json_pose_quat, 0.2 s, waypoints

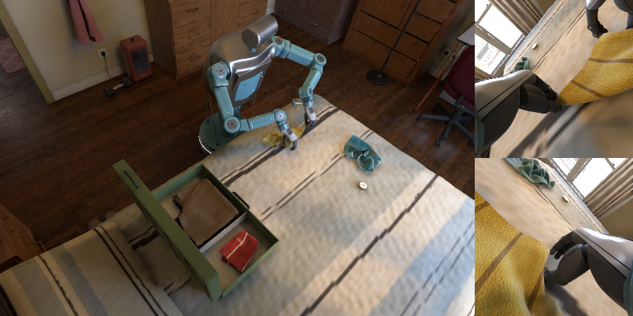R 609 -41 18, 5 0 -100, 99 10 5, 40, tips 15 19 124, 21 74 125, 4 74 125. L 574 166 37, 0 1 -100, -99 14 0, 0, tips 15 -43 125, 21 -53 126, 5 -43 123. Base. Camera 1229 -1147 1409, -42 45 -79, 66 75 7
{"right": {"position": [0.609, -0.041, 0.018], "rotation": [0.017, 0.670, 0.742, 0.017], "gripper": 0.040, "thumb": [0.015, 0.019, 0.124], "index": [0.021, 0.074, 0.125], "middle": [0.004, 0.074, 0.125]}, "left": {"position": [0.574, 0.166, 0.037], "rotation": [0.003, -0.656, 0.754, 0.002], "gripper": 0.000, "thumb": [0.015, -0.043, 0.125], "index": [0.021, -0.053, 0.126], "middle": [0.005, -0.043, 0.123]}, "base": [0.000, 0.000, 0.000]}

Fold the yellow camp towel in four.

{"right": {"position": [0.609, -0.041, 0.016], "rotation": [0.017, 0.670, 0.742, 0.018], "gripper": 0.038, "thumb": [0.016, 0.021, 0.124]}, "left": {"position": [0.578, 0.180, 0.045], "rotation": [0.003, -0.657, 0.754, 0.004], "thumb": [0.017, -0.064, 0.117], "index": [0.020, -0.038, 0.120], "middle": [0.005, -0.040, 0.122]}}
